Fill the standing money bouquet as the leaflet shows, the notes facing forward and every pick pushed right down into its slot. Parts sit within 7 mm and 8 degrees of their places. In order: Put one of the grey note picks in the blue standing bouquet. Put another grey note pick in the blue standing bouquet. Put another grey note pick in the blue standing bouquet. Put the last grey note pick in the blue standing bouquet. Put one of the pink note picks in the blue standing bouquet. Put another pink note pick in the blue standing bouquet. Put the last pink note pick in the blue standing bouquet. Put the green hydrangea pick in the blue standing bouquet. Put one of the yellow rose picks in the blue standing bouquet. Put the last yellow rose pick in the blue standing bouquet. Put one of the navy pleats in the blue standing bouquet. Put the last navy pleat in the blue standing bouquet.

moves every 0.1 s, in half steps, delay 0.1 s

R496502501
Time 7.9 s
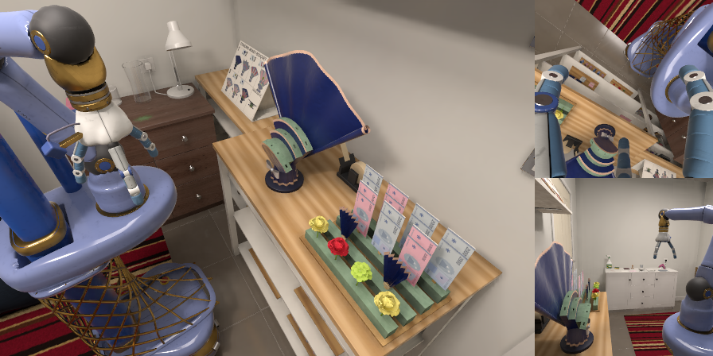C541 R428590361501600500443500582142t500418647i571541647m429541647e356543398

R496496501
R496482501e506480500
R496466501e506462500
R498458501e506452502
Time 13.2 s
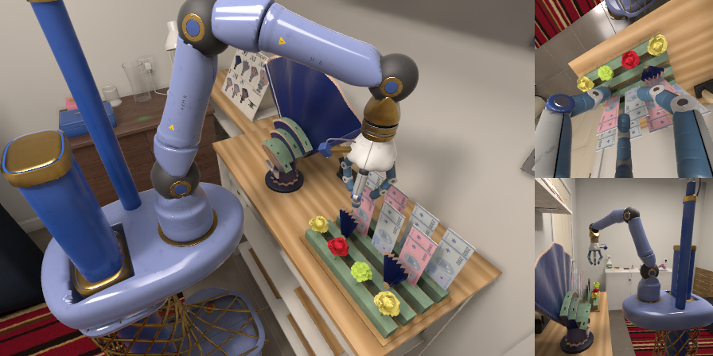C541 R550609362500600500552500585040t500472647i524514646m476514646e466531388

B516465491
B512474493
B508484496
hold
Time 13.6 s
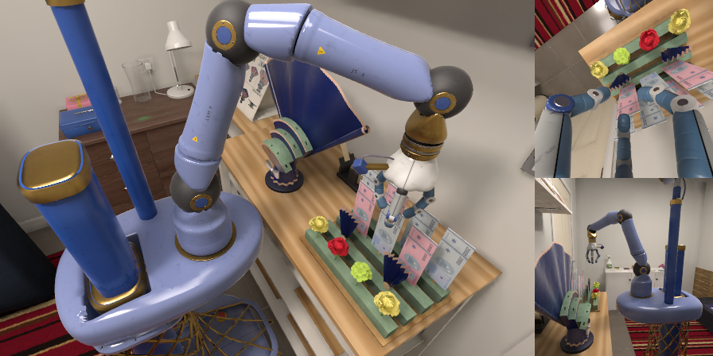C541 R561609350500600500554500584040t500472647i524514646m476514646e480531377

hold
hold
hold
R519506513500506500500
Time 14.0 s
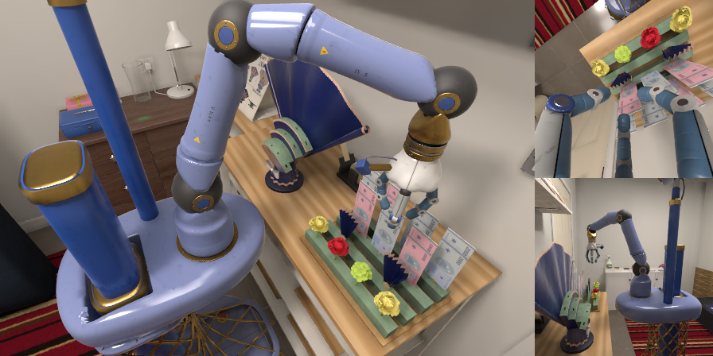C541 R562609350500600500554500584040t500472647i524514646m476514646e481531376

R538508527500514500500
R555514536500522500500
R558516537500528500500
R562516538501534498500
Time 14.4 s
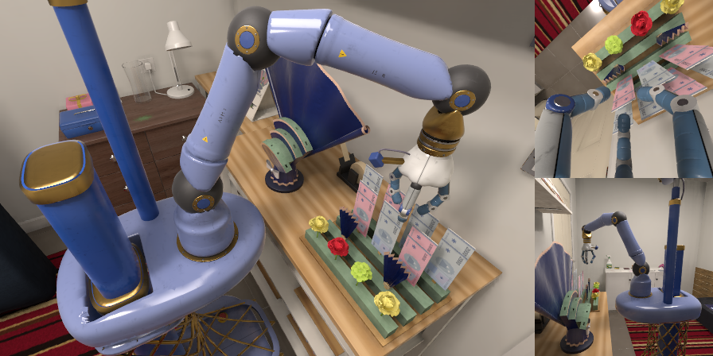C541 R571611355499600500564501577040t500472647i524514646m476514646e488534379

R564516540501536498500
R562516540501534498500
R558516537501532498500
R547516531501528498500
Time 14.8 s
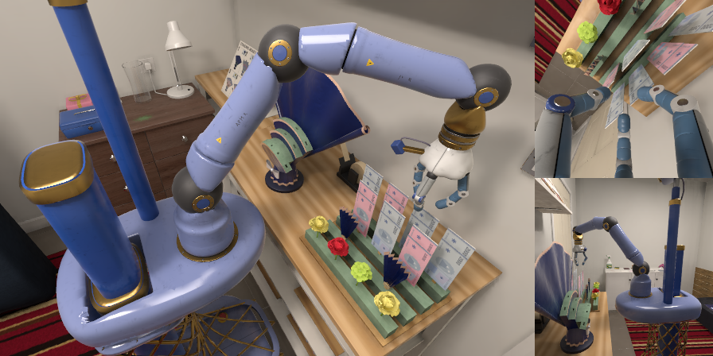C541 R583613363499600500579501561040t500472647i524514646m476514646e500542383

R537518524501522498500
R525524515501514498500
R514530510501510498500
R503522503
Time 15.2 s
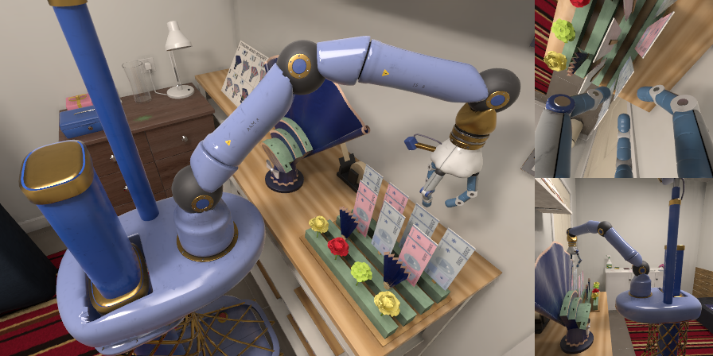C541 R593617369499600500588501548040t500472647i524514646m476514646e509549386

hold
hold
hold
hold
hold
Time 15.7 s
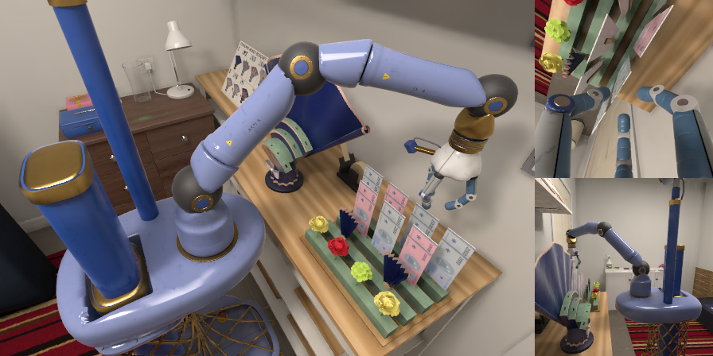C541 R594620369500600500589500546040t500472647i524514646m476514646e509550386

R497500497
hold
R497502497
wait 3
R493524502498500499500t500505500i496497500m504498500
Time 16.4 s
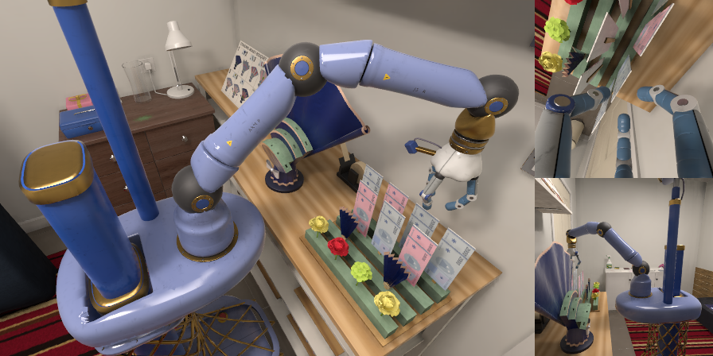C541 R594620369500600500589500546040t500472647i524514646m476514646e510550386

R493548504e534540522
R495554505t500505500m504497500
R498542501t500505500i496498500m504497500
R499526498t500505500i496498500m504497500
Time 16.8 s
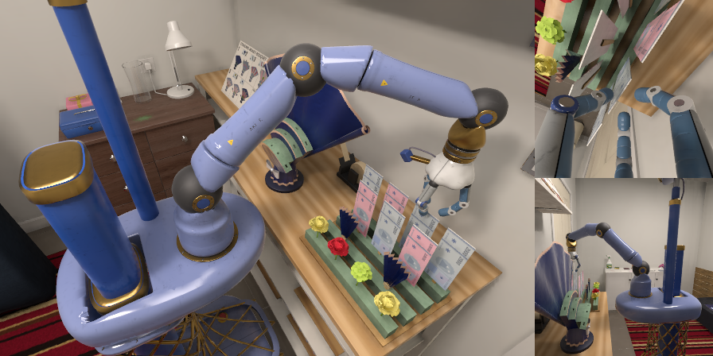C541 R594628370500600500589500546031t500477647i521512646m479512646e510551388

R500512500t500505500i496498500m504498500
Rt500505500i496498500m504498500
R498500499t500505500i496498500m504498500
Rt500505500i496497500m504498500
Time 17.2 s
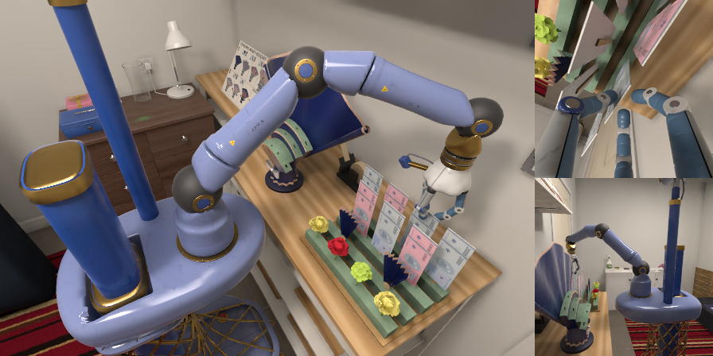C541 R594631370500600500589500546021t500483647i517510647m484509647e512552389

Rt500505500i496497500m504497500
Rt500505500i496497500m504497500
Rt500505500i495498500m505497500
Rt500505500i495498500m505498500
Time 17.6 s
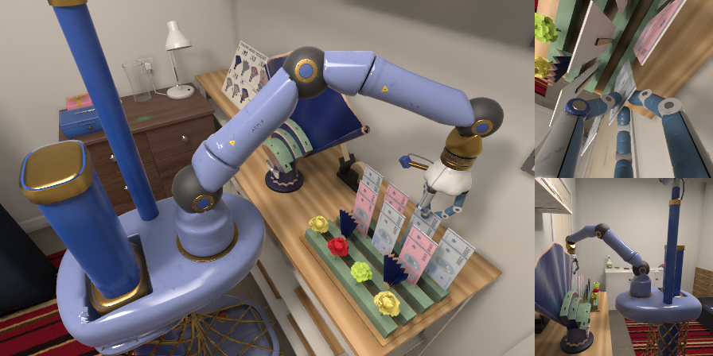C541 R594631370500600500589500546010t500489647i512507647m488507647e512552389

Rt500500499i495497500m505497500
Rt500499499i495496499m500500499
R496498499i495496499
R496488499t500508497i495497496m506496496
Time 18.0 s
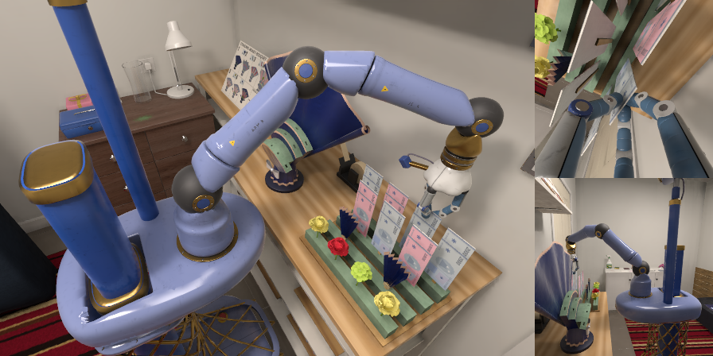C541 R594631370500600500589500546003t500489647i508505647m492505647e512552389

R494478498t500514494i490494493m513492492
R495468497t500517492i487492489m518489489
R495460497t500514493i487490490m515490490
R494458498m515490490
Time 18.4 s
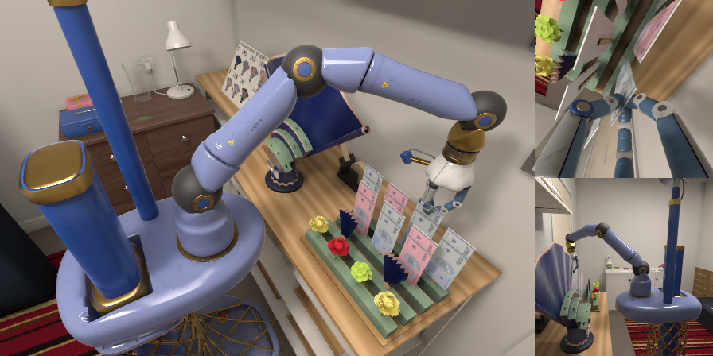C541 R594628370500600500589500546000t500492646i506505646m494505646e511551388

R494462498
R496478499
R496494499500502500500
R496500499
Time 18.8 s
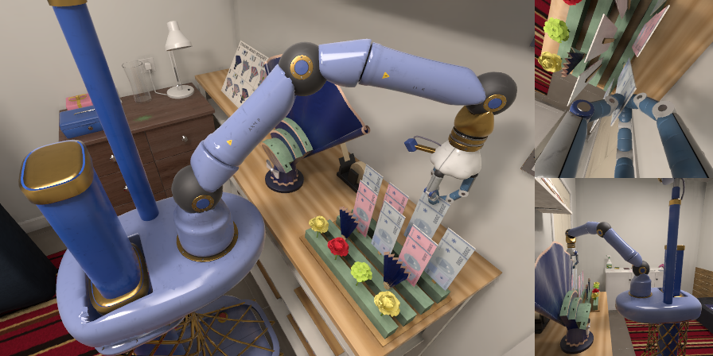C541 R594620370500600500589500546000t500492646i506504646m495505645e510550387

hold
R492496498
R483470493
R472440490
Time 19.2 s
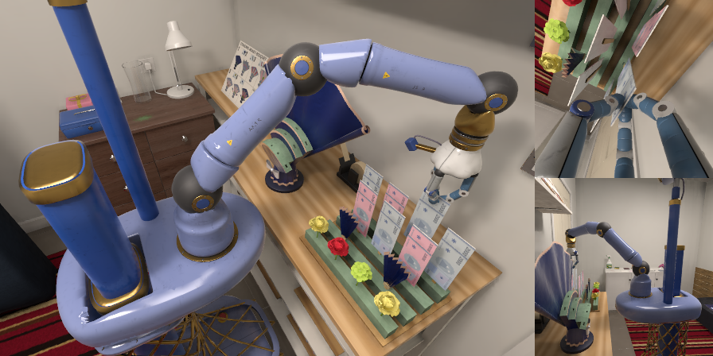C541 R594619370500600500589500545000t500492646i506504646m495505645e510550387

R458418489499500498500
R448410492
R447408506499502496500
R448410523499502496500e482492514
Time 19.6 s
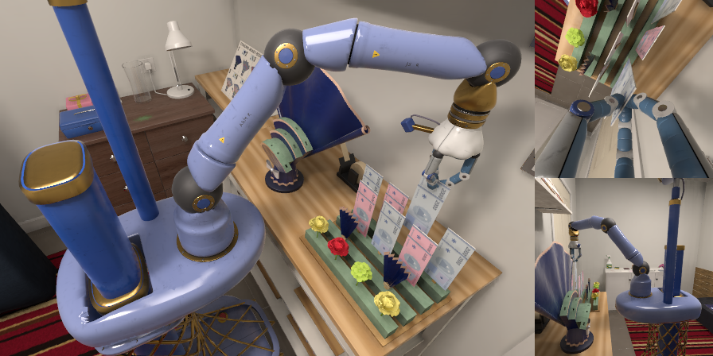C541 R587604369501600499589499545000t500492646i506504646m495505645e501543385

R448414540501502496500e487496519
R449418552503502497500
R445424558502500499500
R440430560504498499500
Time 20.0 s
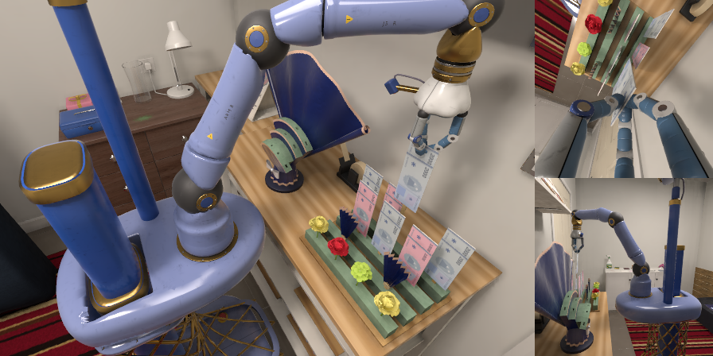C541 R579587375505600500590496544000t500492646i506504646m495505645e489536386

R433444565503498503500
R425456569505500505500
R422472574504500507500
R421484576504498507500i488489491
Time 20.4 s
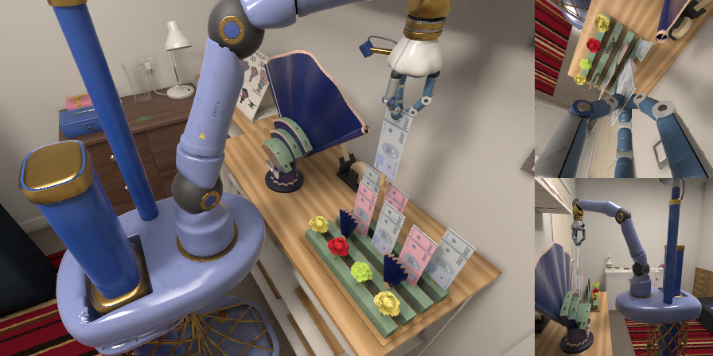C541 R565573390504600503589495545000t500492646i506504646m495505645e478531384

R424490581506500510500
R427492586506500510500
R434496590506500508500
R439496593509500506500
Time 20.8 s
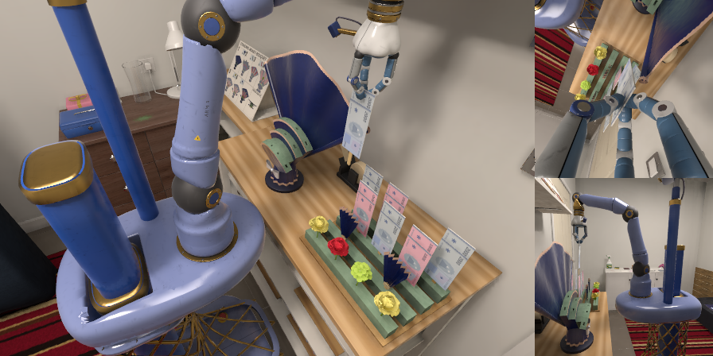C541 R552570404499600506589498545000t500492646i506504646m495505645e469528382

R441496594509502506500
R443498594509502506500
R443500594509502506500
R444500593509502506500
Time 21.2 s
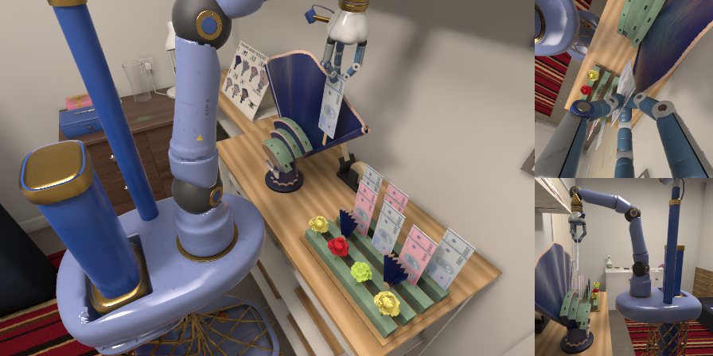C541 R539569427495599511590500544000t500492646i506504646m495505645e466528383

R447502587507500506500
R452506576507500506500e525520569
R463516558
R473522540504502501500
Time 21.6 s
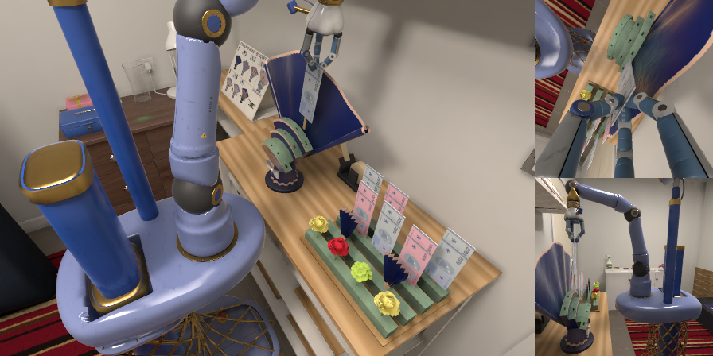C541 R530568443491598515590501544000t500492646i506504646m495505645e465529387

R483516518
R491506504502500501500
R492502498
hold
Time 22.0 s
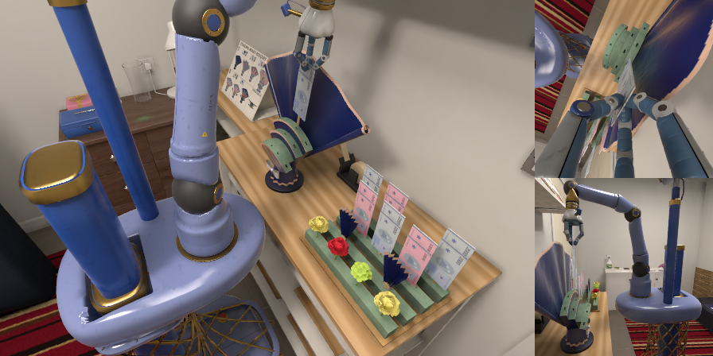C541 R526571451490598517590502543000t500492646i506504646m495505645e464529388

hold
hold
R495500503500506500500
R496500507500510500500
R496506507
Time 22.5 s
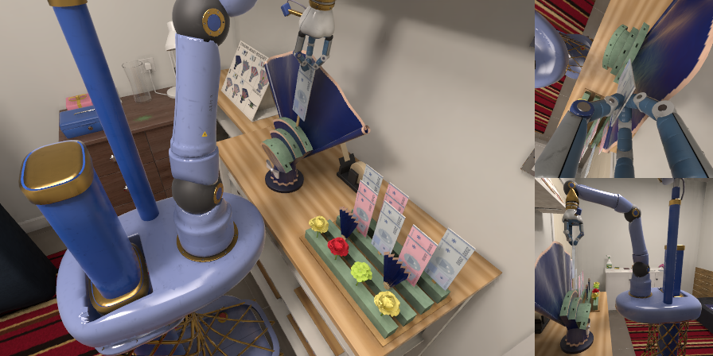C541 R526571451490598518591502542000t500492646i506504646m495505645e465529389

R493512502
R492516500
R492518500
R493524502t499514492i489489491
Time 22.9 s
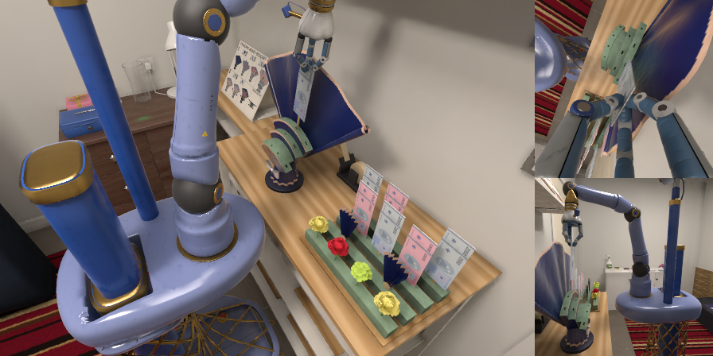C541 R526573453490598518592502540000t500492646i506504646m495505645e464529389

R495530505
R492532506501502498500
R493532504503502495500
R491532502505502491500
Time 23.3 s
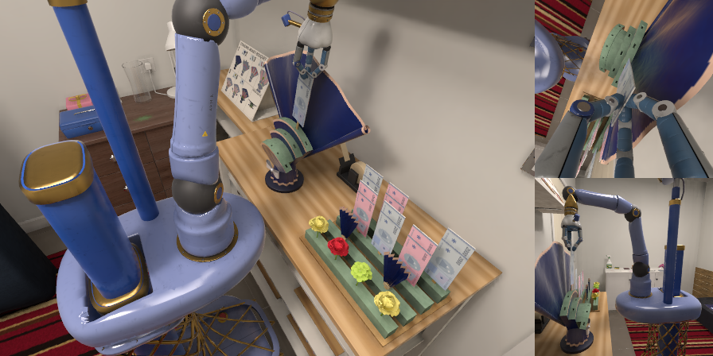C541 R526578454490598518592502540000t500492646i506504646m495505645e464529389

R491530502505502491500
R491518502
hold
hold
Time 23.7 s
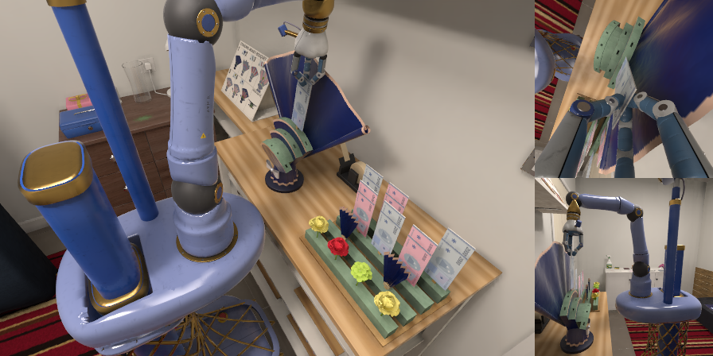C541 R526584455495598521592496539000t500493646i507504646m496505645e462528385

hold
R494502498t499510495i490492494m510492494
R494500498t500504498i497497498m503497498
R495500497t500499500i501500500m499500500
R495498497t500499500i501500500m499501500
Rt500499499i501501499m498501499
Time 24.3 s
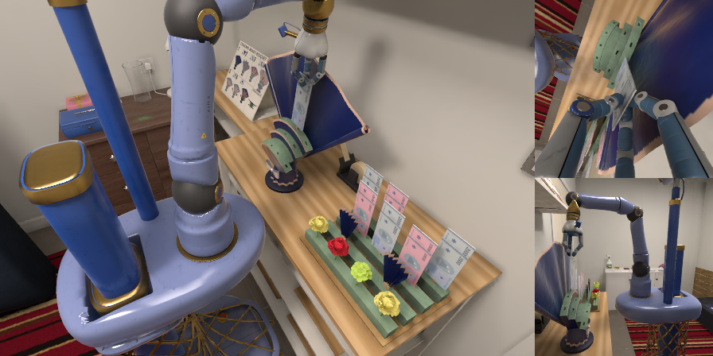C541 R526584455495598521592496539001t500491647i508505647m496506646e462528385

R494498498t500498499i502501499m498501499
R495496497t500494500i504502500m495502500
R495492497t500487500i511506500m488505501
R495484495t500484500i514508500m484507501
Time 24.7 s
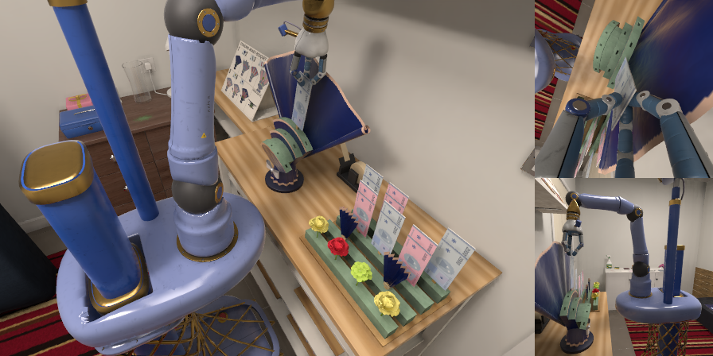C541 R526584455495598521592497539005t500489646i510506646m494507645e462528385

R496476493t500488500i511507500m486506501
R496466491
R497460487
R494466478498500499500
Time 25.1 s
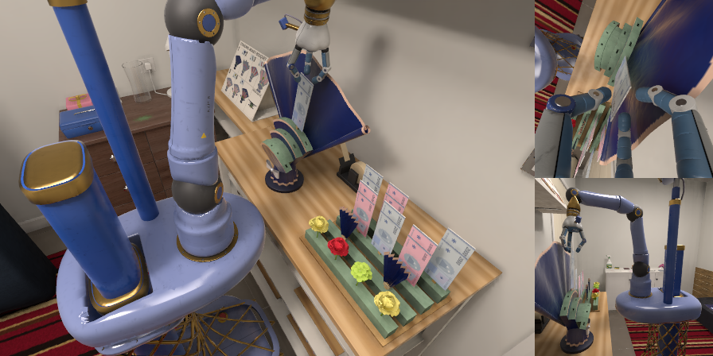C541 R526578454495598521592496539037t500473646i523513646m478514646e462528385

R492476462
R502490440496500499500
R515502421495500497500
R528512410493498496500
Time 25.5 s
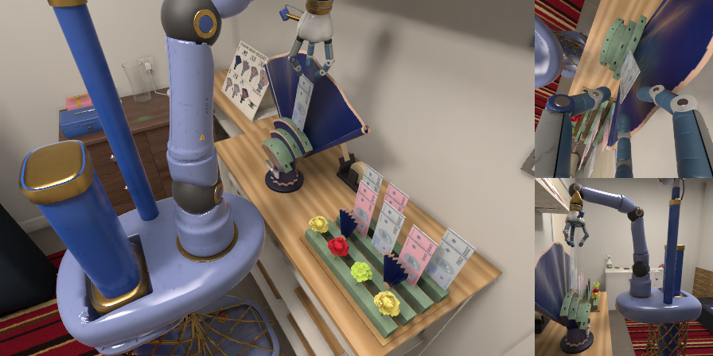C541 R527573448495598520592496539039t500472646i524514646m476514646e462527381

R535518408492498498500
R543524410492498498500
R547526411492500498500
R550528414491500495500
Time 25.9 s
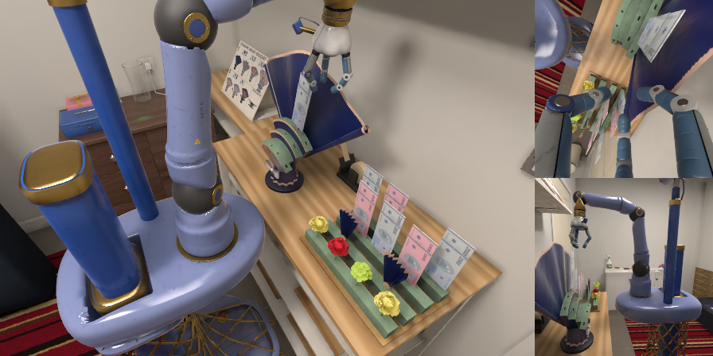C541 R536576427497599515591496541039t500472646i524514646m476514646e461527376

R551532419491498495500
R554536423490498497500
R558538424491500495500
R561540427491500495500e573524574
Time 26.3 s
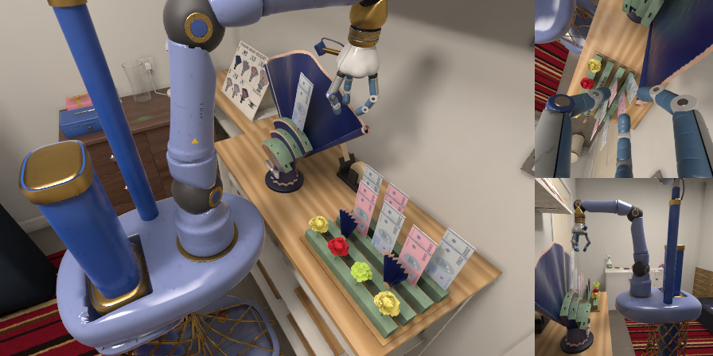C541 R548583410499600509591497542039t500472646i524514646m476514646e465527378

R561542429491500495500e582530572
R562544432491498495500e590536566
R562544430491498495500
R562544430491500495500
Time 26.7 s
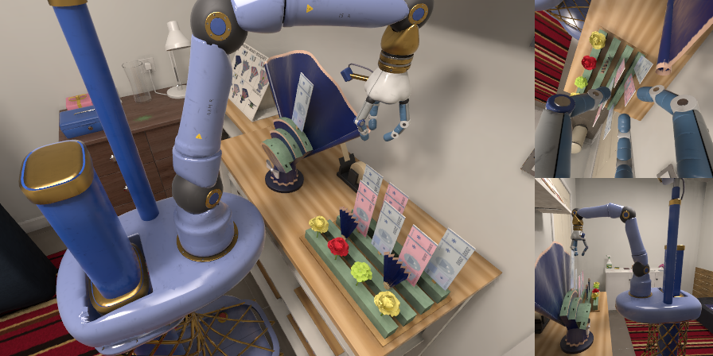C541 R562591394501600503590498543039t500472646i524514646m476514646e474530385

R564544430491500495500
R564544430491500495500
R564544430491498494500
R562546432491498494500
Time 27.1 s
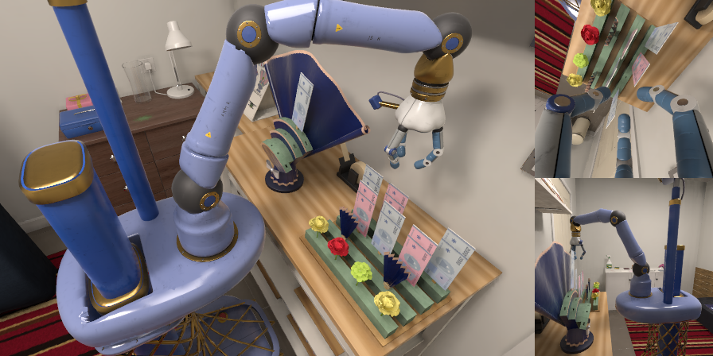C541 R576600379502600497590499543039t500472646i524514646m476514646e488536389

R562546432489500495500
R564548432491500495500
R563548434491498495500
R559546435491498494500
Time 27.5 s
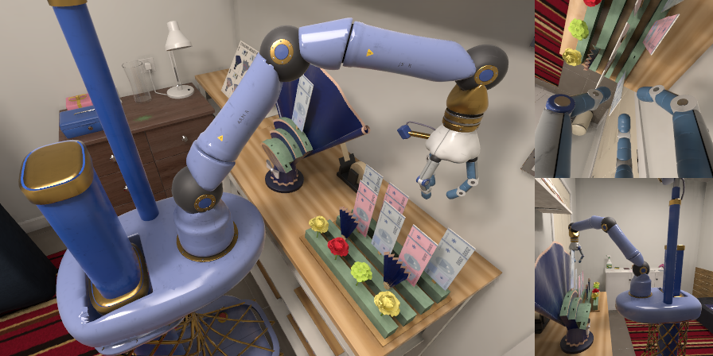C541 R590610364504599491590500544039t500472646i524514646m476514646e503545388

R551546443493500494500e585582484
R537546456495500495500
R524544473
R509526488497500497500
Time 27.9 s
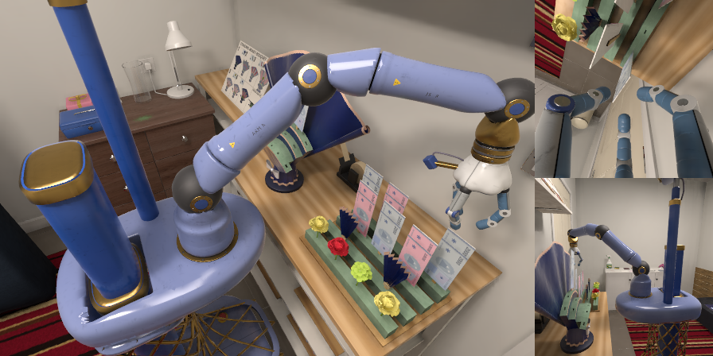C541 R602619352506599486589501545039t500472646i524514646m476514646e515555384

hold
hold
hold
hold
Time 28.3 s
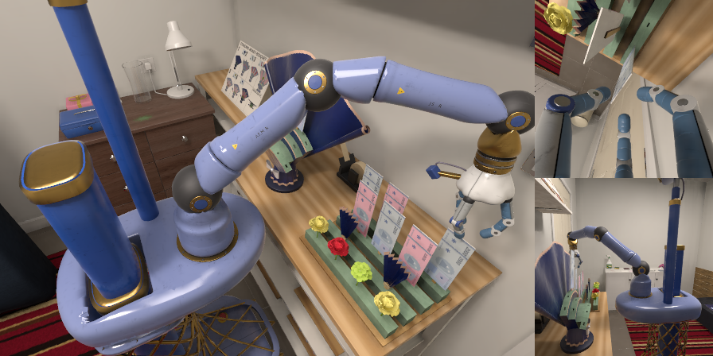C541 R604622350507599485589500545039t500472646i524514646m476514646e516556383

hold
R496500501
hold
hold
R496502499
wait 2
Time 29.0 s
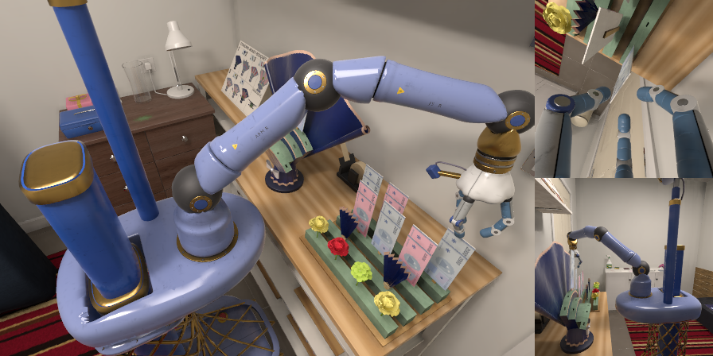C541 R604622351507599485589500545039t500472646i524514646m476514646e517556383

R492516498t500505500i497498500m503497500
R492532498501498498500
R494540498i497498500m503498500
R497538497t500505500i496498500m504498500
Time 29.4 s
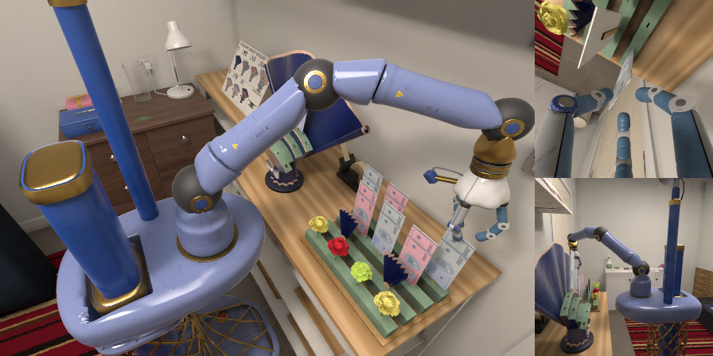C541 R604627351508599485589500545033t500476646i522513646m478512646e516557384

R498526499i497498500m504498500
R498512499t500505500i497498500m504498500
R498504499t500505500i496498500m504498500
Rt500505500i496498500m504498500
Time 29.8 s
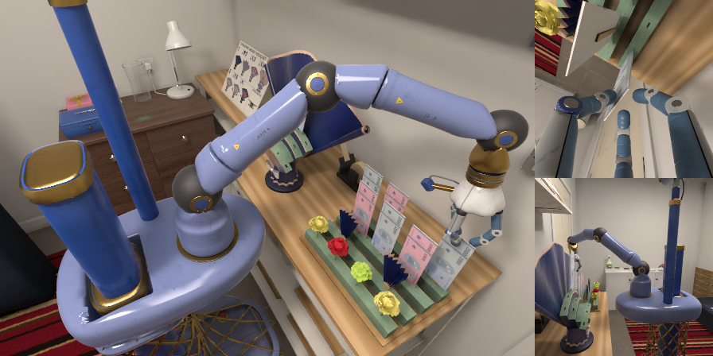C541 R604631351508599485589500546024t500482646i518511646m482510646e517558384

Rt500505500i496498500m504498500
Rt500505500i496498500m504498500
Rt500505500i496498500m504498500
R496500499t500505500i496498500m504497500
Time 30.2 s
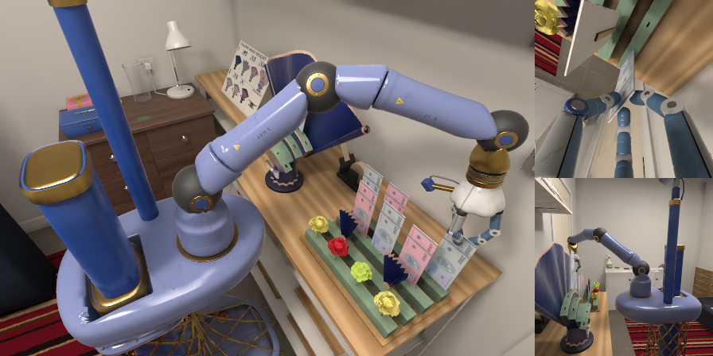C541 R604631351508599485589500546014t500487646i514509646m486508646e518558384

Rt500505500i496497500m504497500
Rt500505500i496497500m504497500
Rt500499500i496497500m500499500
R494498498i495497500
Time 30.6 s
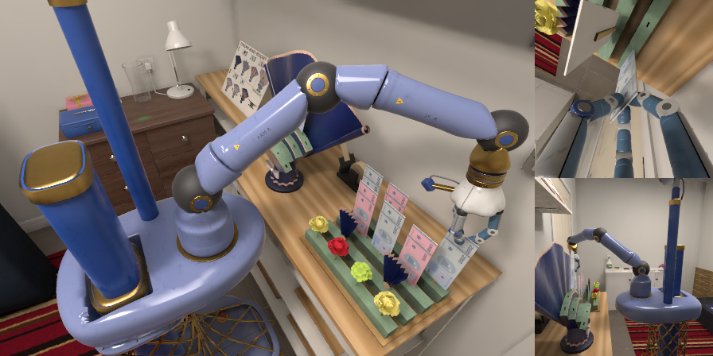C541 R604631351508599485589500546006t500492647i510507647m490506647e518558384

R494490498t500499499i495496499m499500499
R494478498t500504498i498498498m504498498
R495466497t500510496i493495495m510494495
R495462497t500514493i489492491m515491491
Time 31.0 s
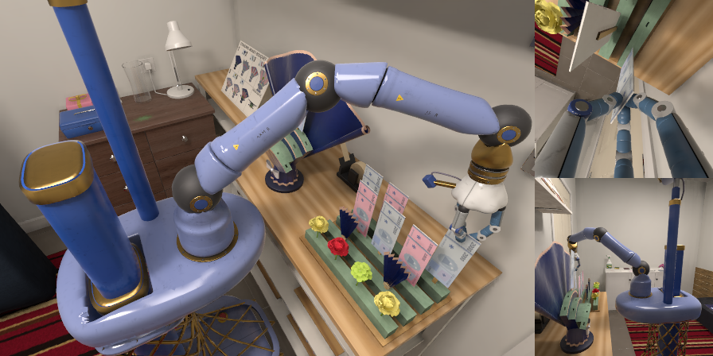C541 R604628351508599485589499546003t500490647i506505647m491506646e517557384

R494460498t500515492i486490490m514490491
R494462500
R494476498i487490491m511490492
Rt500513493
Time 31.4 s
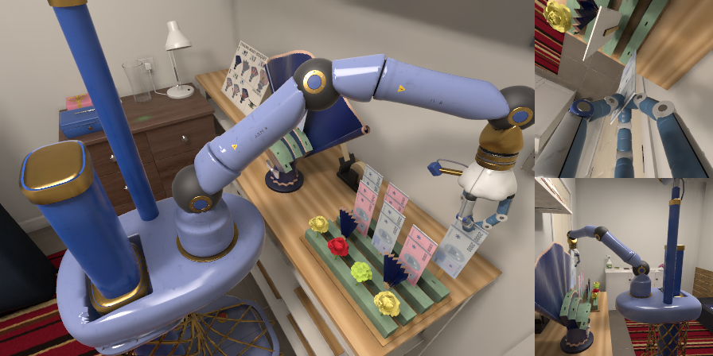C541 R604620351508599485589499546000t500492646i506504646m494505645e516556383

hold
hold
R482478504501500502500
R470456513505500505500
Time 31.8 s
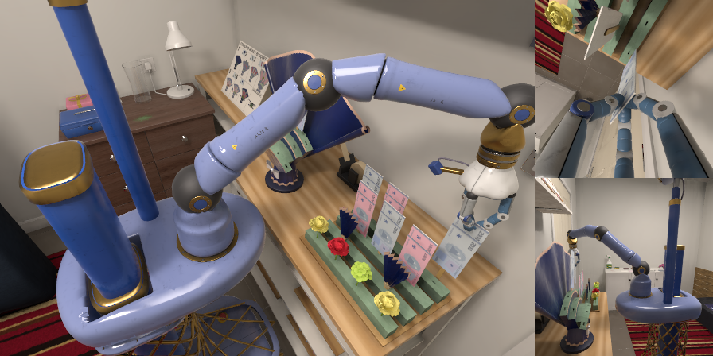C541 R604619351508599485589500546000t500492646i506504646m494505645e516556382

R450444524511500511500
R436444537517500515500i488489491m511489492
R434444551521500516500
R436444561525500515500
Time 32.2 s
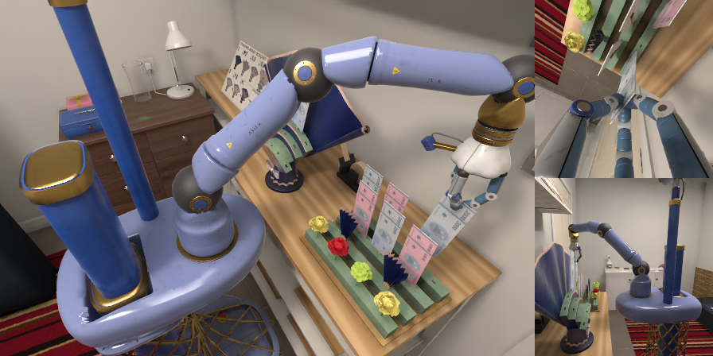C541 R594608358500600494589503546000t500492646i506504646m494504645e512551381

R440446567527500514500
R444448570527500514500
R443454574528498510500e508508508
R440462575531494506500i489489491m510489492e495496511
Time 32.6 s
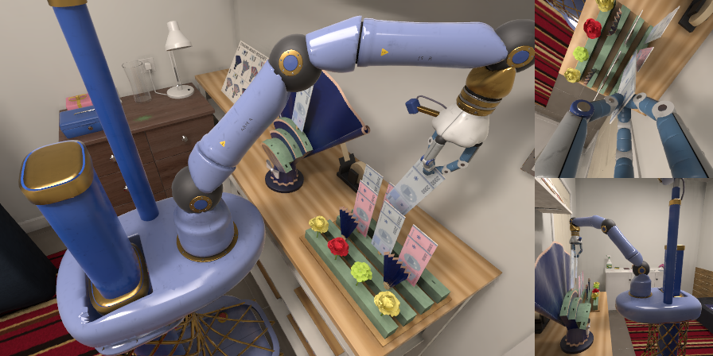C541 R583596373491599513588502547000t500492647i506504646m494504645e505545381

R433472573533492501500e477484508
R424480566532492498500
R412488559523494498500
R405490551514496502500
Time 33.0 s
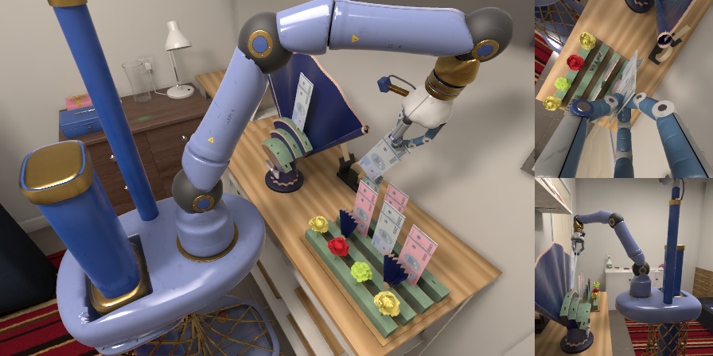C541 R571591386490594531586493550000t500492647i506504646m494504645e492537381

R411488553504500507500
R422484558497504512500
R437480572494506513500i490489492m509489492
R446474583497508512500
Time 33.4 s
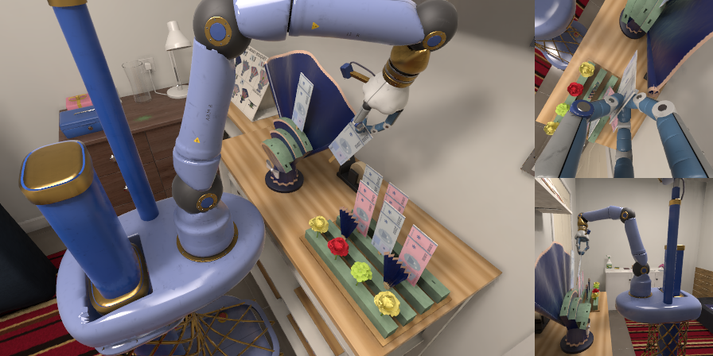C541 R552588400486592535587494549000t500492647i506504646m494504645e475530378

R457476584497508510500
R465482577498508508500
R472496565498506506500
R477508548501504504500
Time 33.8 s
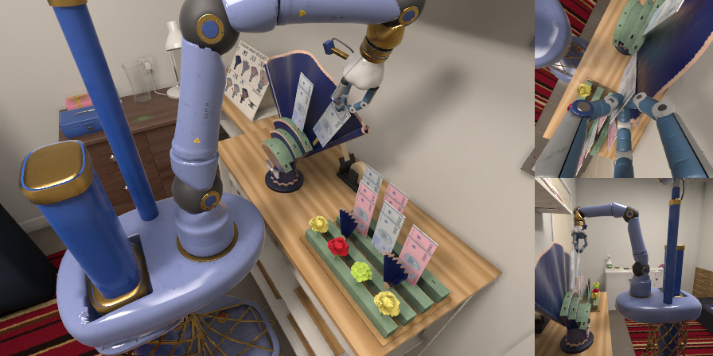C541 R544583417482592534590501544000t500492647i506504646m494504645e470528379

R485510523t501514492m508488493
R492504506
hold
hold
